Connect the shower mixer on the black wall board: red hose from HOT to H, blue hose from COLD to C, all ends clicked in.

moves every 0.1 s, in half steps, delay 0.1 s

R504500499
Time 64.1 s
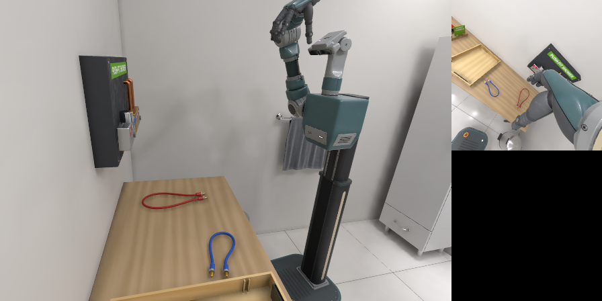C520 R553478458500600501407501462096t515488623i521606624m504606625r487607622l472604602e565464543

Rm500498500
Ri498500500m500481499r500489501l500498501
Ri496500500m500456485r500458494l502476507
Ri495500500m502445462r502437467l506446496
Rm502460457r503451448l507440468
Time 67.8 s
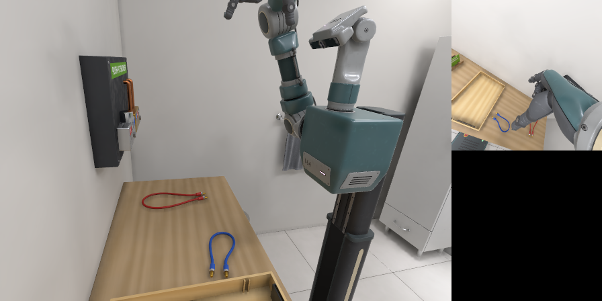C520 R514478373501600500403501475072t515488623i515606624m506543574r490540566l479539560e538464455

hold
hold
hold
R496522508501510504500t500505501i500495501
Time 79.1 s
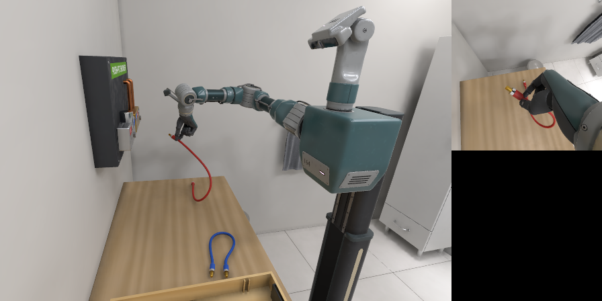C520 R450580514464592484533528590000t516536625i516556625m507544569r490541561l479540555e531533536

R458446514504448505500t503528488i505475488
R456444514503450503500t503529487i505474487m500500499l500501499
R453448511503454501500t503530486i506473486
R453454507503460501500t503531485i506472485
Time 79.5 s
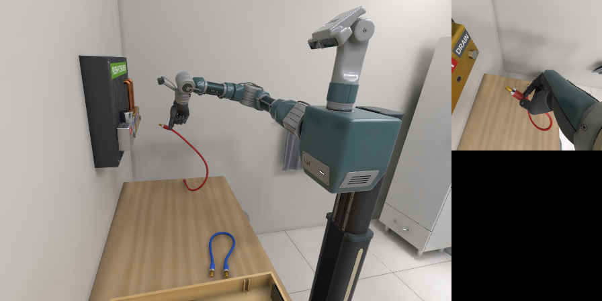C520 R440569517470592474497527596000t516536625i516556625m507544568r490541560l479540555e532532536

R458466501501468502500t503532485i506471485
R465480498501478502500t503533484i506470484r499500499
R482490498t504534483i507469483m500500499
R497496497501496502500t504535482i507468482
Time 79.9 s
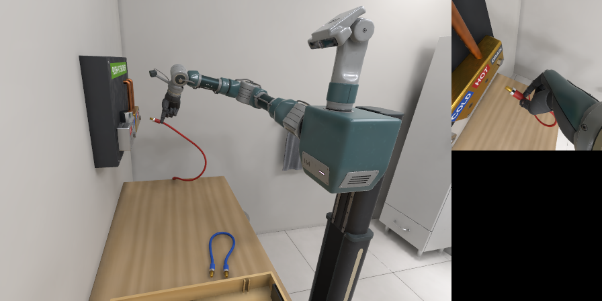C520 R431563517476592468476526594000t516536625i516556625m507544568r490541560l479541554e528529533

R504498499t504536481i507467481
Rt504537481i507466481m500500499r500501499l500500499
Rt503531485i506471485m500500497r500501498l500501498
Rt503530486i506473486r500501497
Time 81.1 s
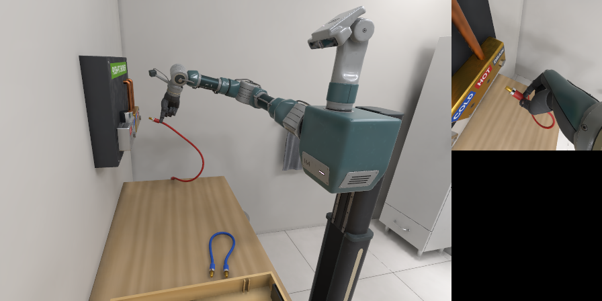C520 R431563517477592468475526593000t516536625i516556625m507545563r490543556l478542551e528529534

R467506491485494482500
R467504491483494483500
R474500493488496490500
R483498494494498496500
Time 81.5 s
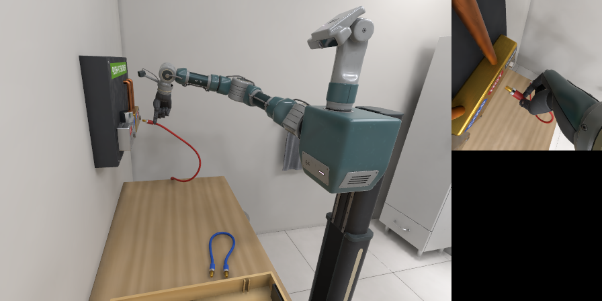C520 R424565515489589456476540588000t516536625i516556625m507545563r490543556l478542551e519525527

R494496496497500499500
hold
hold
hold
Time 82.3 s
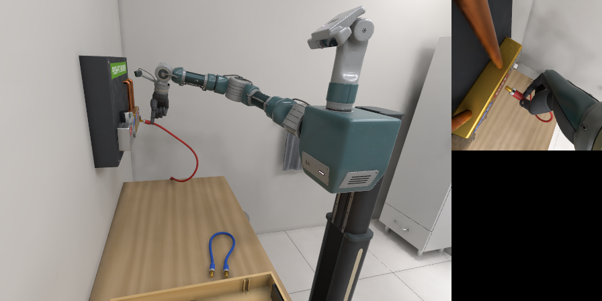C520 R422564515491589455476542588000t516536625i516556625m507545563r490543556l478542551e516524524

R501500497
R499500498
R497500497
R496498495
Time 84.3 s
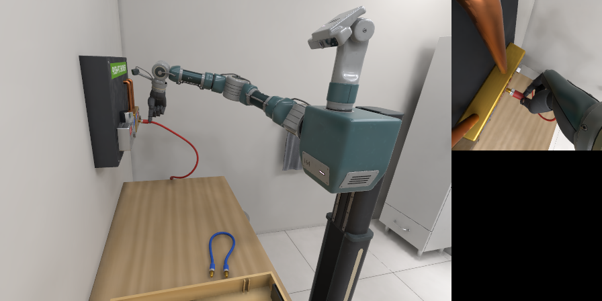C520 R419563515491589455476542587000t516538624i516558626m507544565r490542557l478541552e513523521

Rt502523491i504476491m499500502r500499502
Rt501518493i503482493m500500503r500499502l500499502
Rt500513496i502488496r500500502l500499502
Rt500511497i501491497m500499503r500500502l501499502
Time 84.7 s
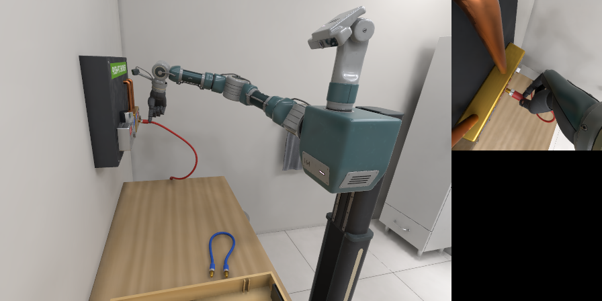C520 R419563515491589455476542588000t516536625i516556626m506544567r490541560l478540554e513523521

R502496495499504503500r500500502l501500502
R504494494500510504500m500500502r500499502
R500494494500506506500l500500501
R493496494500500504500m500500501
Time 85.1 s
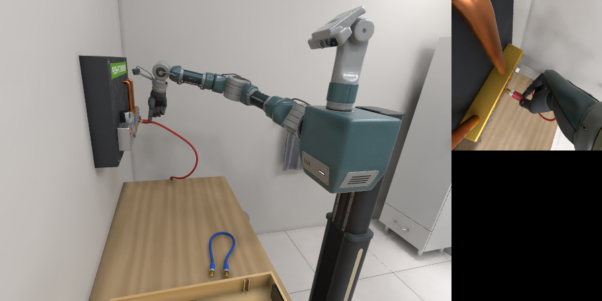C520 R419563515488588455479542588000t515536626i516556626m506544570r490541562l479540556e513523521

R492496495499498503500r500500501
R491498493
hold
hold
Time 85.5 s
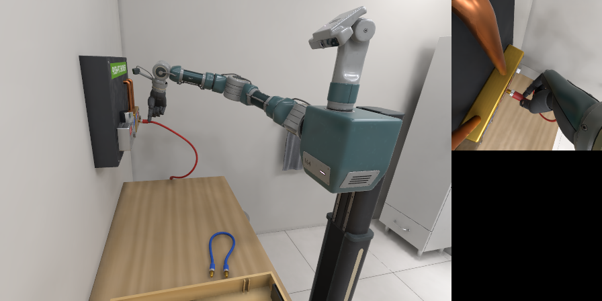C520 R418562515487588455478542588000t515536626i516556626m506543571r490540563l479540557e513523521

hold
hold
hold
hold
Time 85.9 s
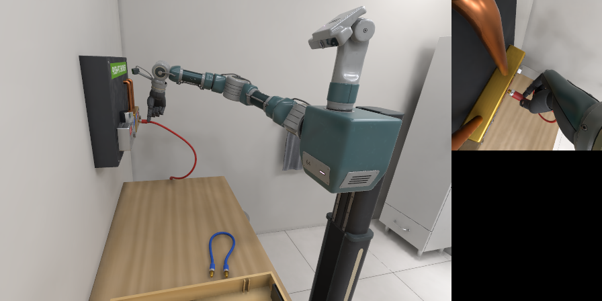C520 R418562515487588455478542588000t515536626i516556626m506543571r490540563l479540557e513523521

hold
hold
hold
Rm500500501
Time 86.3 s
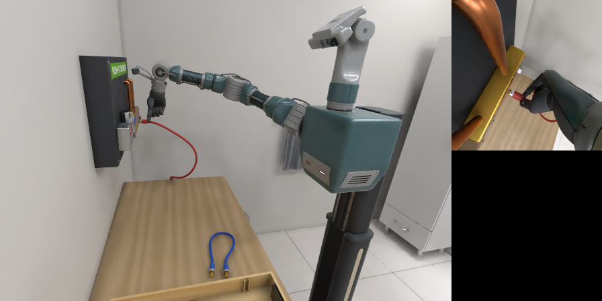C520 R418562515487588455478542588000t515536626i516556626m506543571r490540563l479540557e513523521

R503498497500500500500
hold
R501498497
hold
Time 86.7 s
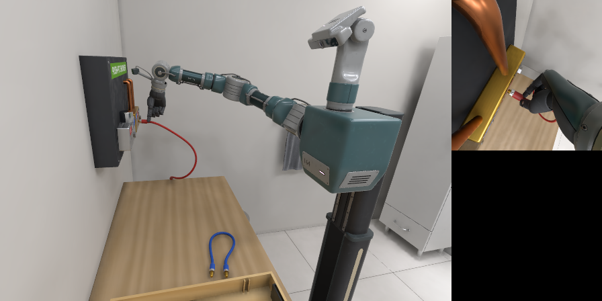C520 R418563515487588455478542588000t515536626i516556626m506543571r490540563l479540557e513523521

Ri502491497l500500501
Rt501504498i501498499m500500501r500500501
Rt500495499i499506500m500500502r500500502l500500502
Rt500491499i499510499m500500503r500500502
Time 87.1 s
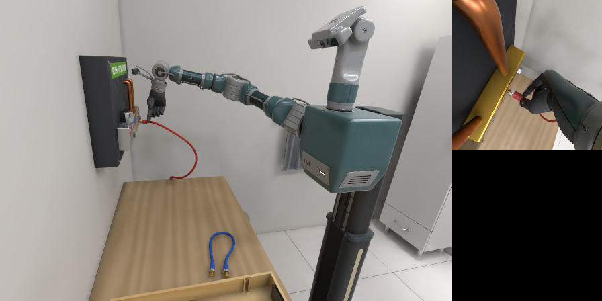C520 R418562515487588455478542588000t515536625i516557626m506543572r490540564l478539558e513523521

Rt500490499i499510499r500500502
Rt500494500l501500501
Rt500498500i499502500
hold
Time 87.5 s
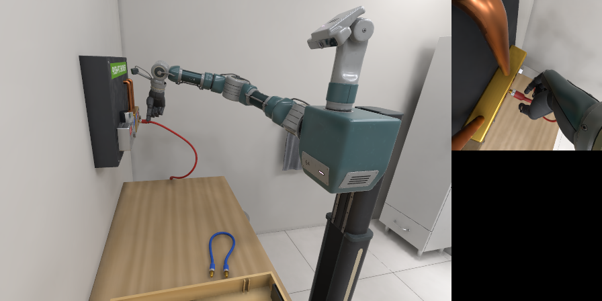C520 R417562514487588455478542588014t515526624i515567625m506543575r490540566l479539559e513523521

hold
hold
R503500497501500502500
R504506494498502507500
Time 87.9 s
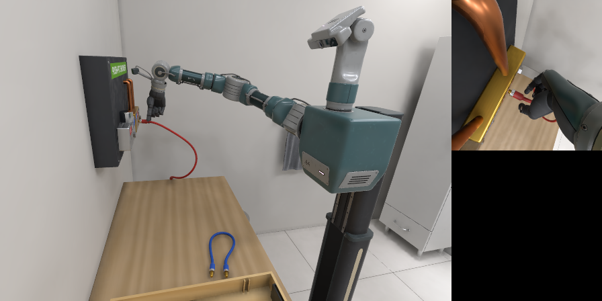C520 R417562515487588455478542588014t515526624i515567625m506543575r490540566l479539560e513523521

R504508494497502510500
R506510498497504510500
R507508497498504507500
hold
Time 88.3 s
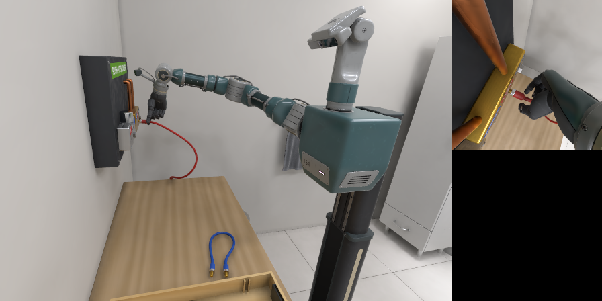C520 R418565514480586454478542588014t515526624i515567625m506543575r490540566l479539560e516526525

hold
hold
R503498497
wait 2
Rt500505500i500496500
R506498500
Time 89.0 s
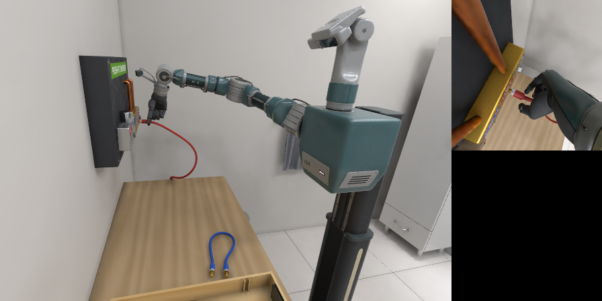C520 R418565514480586453477542588014t515526624i515567625m506543575r490540566l479539560e516526525

Rt500505500i500496500
Rt500504500i500496500
Rt500504500i500496500
Rt500504500i500495500
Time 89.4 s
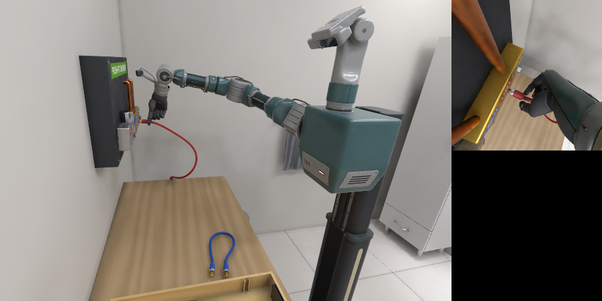C520 R418565514480586453477542588005t515533624i515562625m506543575r490540566l479539560e517526525

Rt500504500i501495500
Rt500504500i501495500
Rt500505500i500495500
Rt500506500i500494500
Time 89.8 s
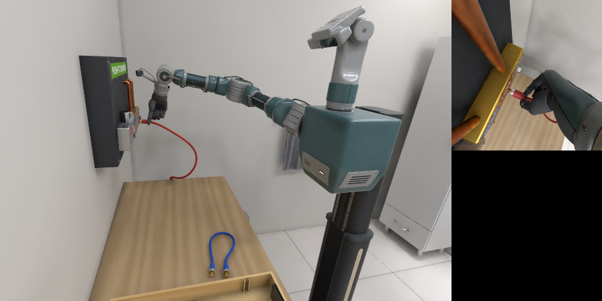C520 R418565514480586453477542588000t515536625i516557626m506543575r490540566l479539560e517526525

Rt500504499i500497499
R503500497t502524491i504476490m500500498r500500498l500500499
Rt506544476i510457474m500500497r500500497l500500497
Rt507548470i511452467m500500497
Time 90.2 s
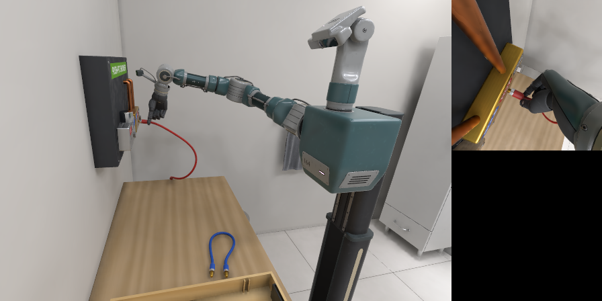C520 R418565514480586453477542588000t515537625i516556626m506543574r490540566l479539559e517526525

Rt507548468i510452465m500500497r500500497l501500497
Rt507547470i511453467m500500497r500500497
Rt508547469i512453466m500500497r500500497l501501498
Rt509550464i513449460m500500497r500500497l500500498
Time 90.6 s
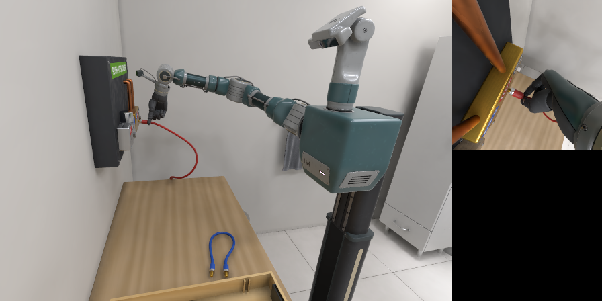C520 R418565514480586454478542588000t515540624i516555626m506543570r490540562l479539556e517526525

R502498499t510553458i514446453m500500497l500500498
R502494499m500500497r500501497l500500498
R499490498m500500497l500501498
R493490494m500500497
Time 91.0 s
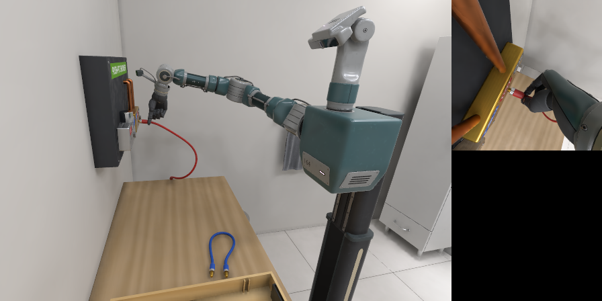C520 R418564514480586454478542588000t514543623i516557626m507544566r491541558l479540553e516526525

R489490487i515444454m500501498r499501498l500501499
R485490482t511549460
R480492482m500501499r499501499l500501499
R477492479500498504500r500502499
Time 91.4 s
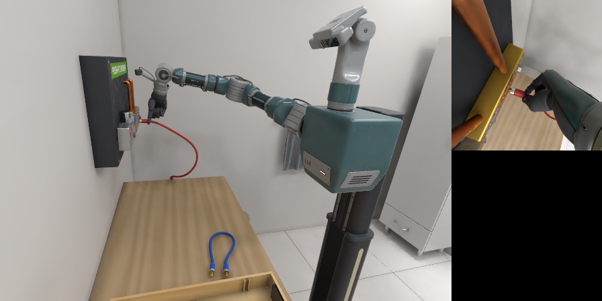C520 R418564513481587454479542588000t514547622i515560626m507545563r490542556l478541551e514525523

R474490478t511546462
R473490478
R473492480t512542464
Rt512540465i516438452
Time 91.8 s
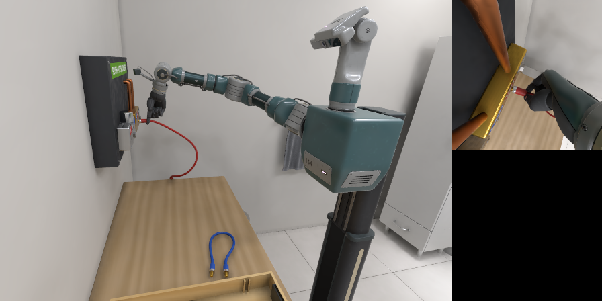C520 R417563512481587454479542588000t512552620i515564627m507545563r490543556l478542551e513524521

hold
hold
Rt512539467
Ri516437453
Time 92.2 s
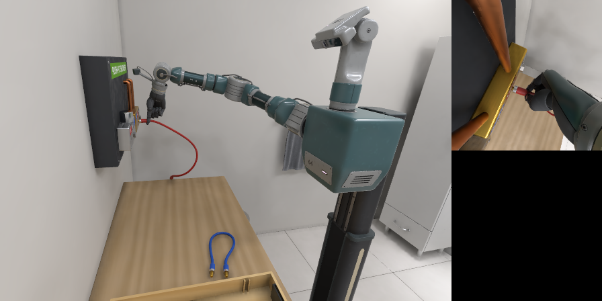C520 R417563512481587454480542588000t511554619i515565627m507545563r490543556l478542551e512524520

hold
R477492485t513538467
R484494491
R492496495
R497496497
R499496498i516437453
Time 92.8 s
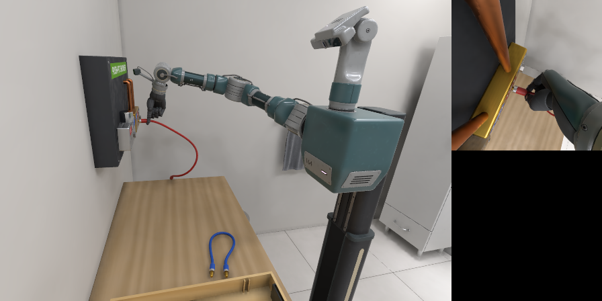C520 R417563512480587454479542588000t511554619i515565626m507545563r490543556l478542551e513525522

R499496498
R499494498
hold
hold
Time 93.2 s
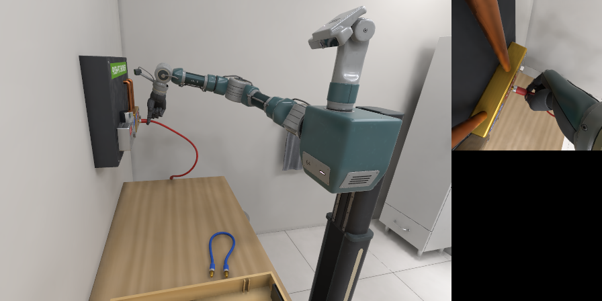C520 R417564512480586454478542588000t512554619i515564626m507545563r490543556l478542551e515525524

R504498499500500500500i516437453 B500500500
hold
R502498499
hold
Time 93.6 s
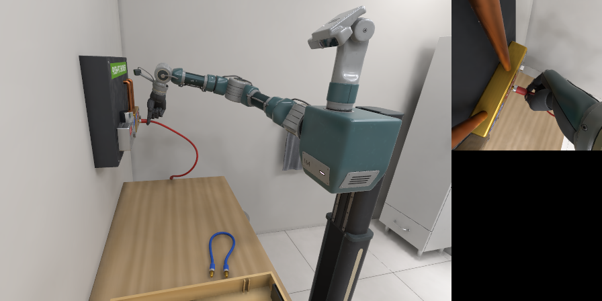C520 R417564512480586454478542588000t512554619i515564626m507545563r490543556l478542551e515525523

hold
R504498499500500500500
hold
hold
hold
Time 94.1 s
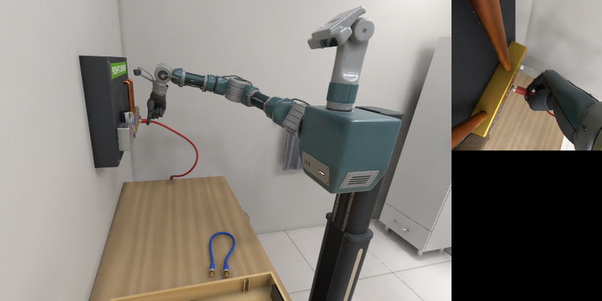C520 R418564511481586454478542588000t512554619i515564626m507545563r490543556l478542551e515525524

R504498499
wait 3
Rt511537469i514441460
Rt508523483i510451473m500499503r500498502l500499501
Rt504493501i503479493m500499504r500498504l501499503
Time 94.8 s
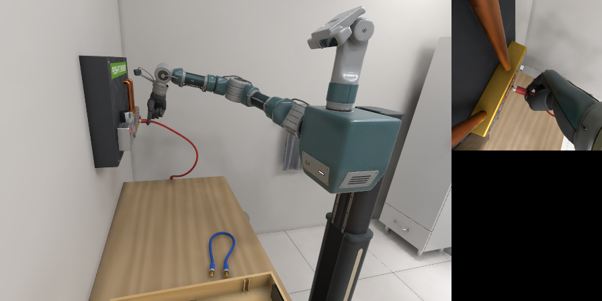C520 R418564512481586454478542588000t512554619i515564626m507545563r490543556l478542551e515525524

Rt503473505i500503499m500499510r500498509l501498507
Rt503472505i500509499r500499505l500499505
Rt502476503i499514500
Rt500491501i499509500m499500502r500500502l500500502
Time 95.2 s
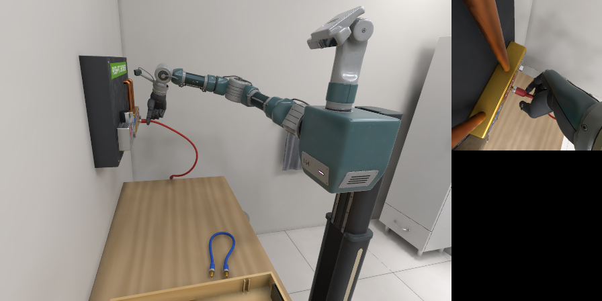C520 R418564512480586454478542588013t515528624i515566625m507544572r490541563l478540557e515525524

Rt499500500i500502500
Ri500498500m500500501
Rt500502500r500500502l500500501
Rm500500501
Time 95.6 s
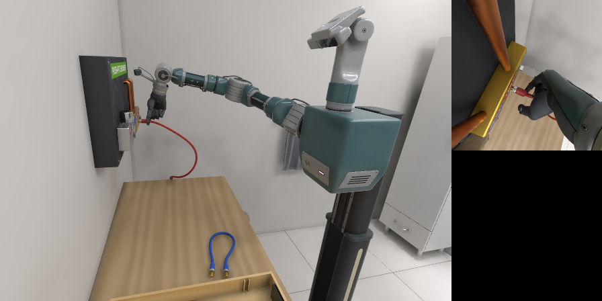C520 R418564512480586454478542588018t515524624i515570625m506544574r490541565l478540559e515525524

hold
Rl501499501
hold
hold
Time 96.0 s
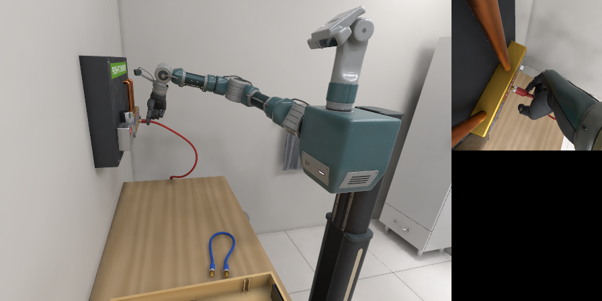C520 R418564512480586454478542588017t515524624i515570625m506544574r490541566l479539560e515525524

R502498506501500502500
R500498513500500504500
R503500514
R505502509
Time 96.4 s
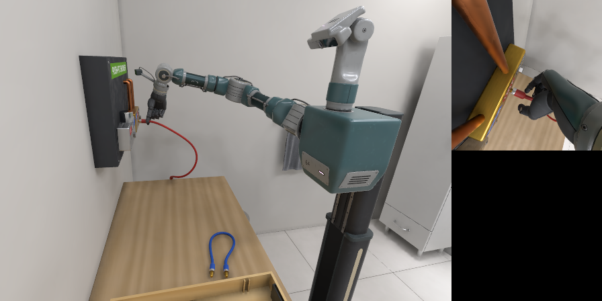C520 R417564514479586453477542588017t515524624i515570625m506544574r490541566l479539560e516526525

hold
R504500499
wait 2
Rt500501500i500501500
R506498498t500505500i500497500
Rt500505500
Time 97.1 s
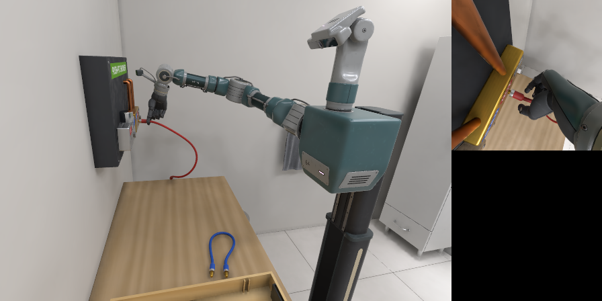C520 R417564515479586453477542588017t515524624i515570625m506544574r490541566l479539560e516526525

R505498496t500505500i500496500
Rt500504500i500496500
Rt500504500i500496500
Rt500504500i500496500
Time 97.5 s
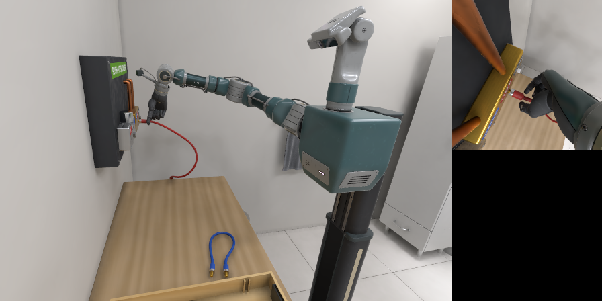C520 R418564514479586453477542588008t515531624i515565625m506544574r490541566l479539560e517526525

Rt500504500i500496500
Rt500504500i500496500
Rt500505500i500496500
Rt500505500i500496500
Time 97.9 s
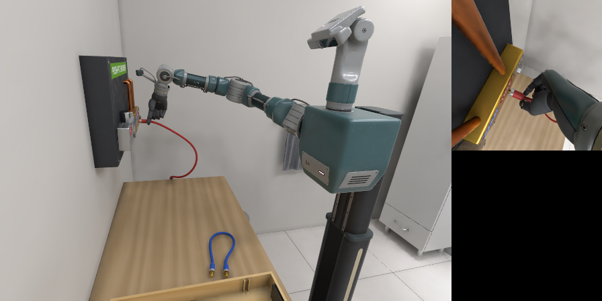C520 R418564514479586453477542588003t515535625i516561625m506544574r490541566l479539560e517526525

Rt500500499i501496500
Ri501495500
Rt500500499i501495500
R504498499t500502500i500499500
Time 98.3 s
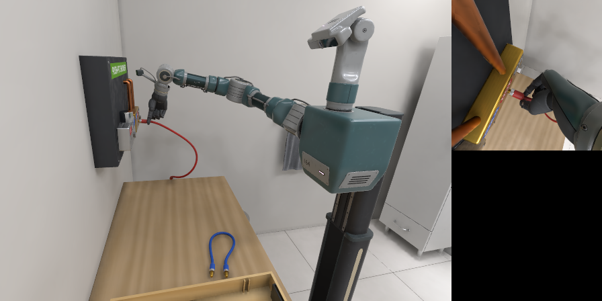C520 R418565514479586453477542588000t515535624i516557626m506544574r490541566l479539560e517526525

Rt502519494i503484493m500500498r500500498l500501498
Rt503529488i505474486m500500497r500500497l500500497
Rt503529487i505472486m500500497l501500497
Rm500500497r500500497l501500497
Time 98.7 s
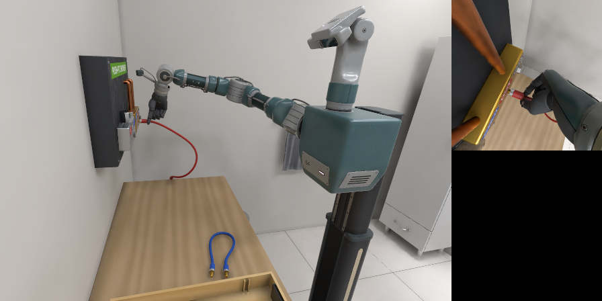C520 R418565514479586453478542588000t515538624i517554625m506544572r490540564l479539558e517526525

Ri505474487m500500497r500500497
Rm500500497r500500497l500500498
Rm500500497r500500497l500500498
Rm500500497l500500498
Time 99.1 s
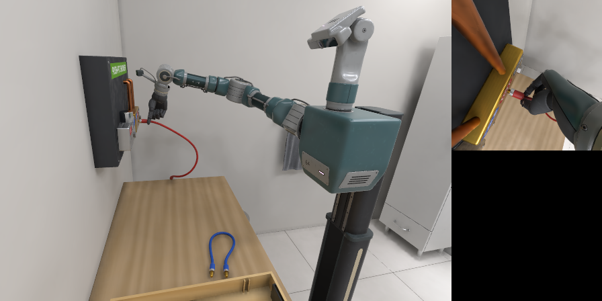C520 R418565514479586453478542588000t515538624i516554625m506544569r490540561l479539555e517526525

Rm500500497r500501497l500501498
Rm500500497l500501498
Rm500500497
R505496496m500501498r499501498l500501499
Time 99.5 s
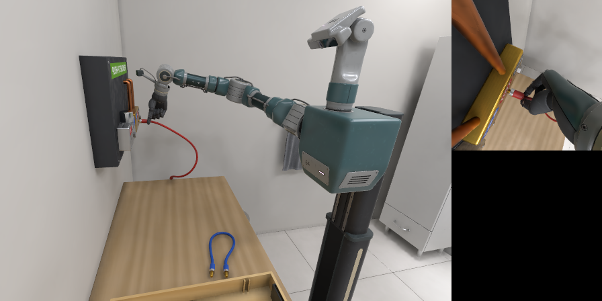C520 R418565514479586453478542588000t515538624i516554625m506544565r491541558l479540552e517526525

R504494494m500501498l500501499
R498492488500498500500
R492492484r500502499
R486492480t505532484i507468482
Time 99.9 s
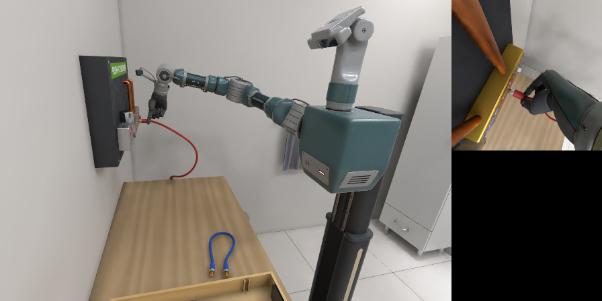C520 R418564514480586453478542588000t515539624i516555625m506545563r490542556l478541551e516526524

R483492477t506537479i508464477
R480492475t507542474i510459471
R476490475t508545470i511456466
R472490472t510547465i513452460
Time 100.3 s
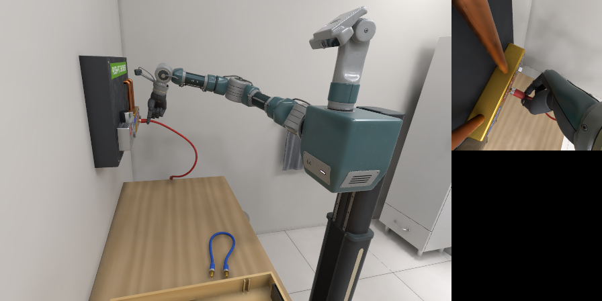C520 R417564513480586454479542588000t514543622i516557625m506545563r490543556l478541551e514525522

R472492472t511546463i514449457
Rt510541466
R478490482t511537470
Rt511535471i514443458
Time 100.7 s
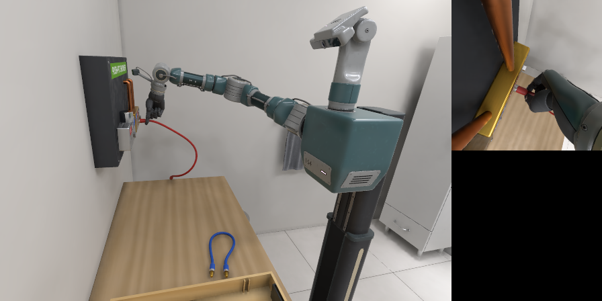C520 R416564510480586454479542588000t512553618i515563625m506545562r490543556l478541551e512525521

hold
hold
hold
R481492488
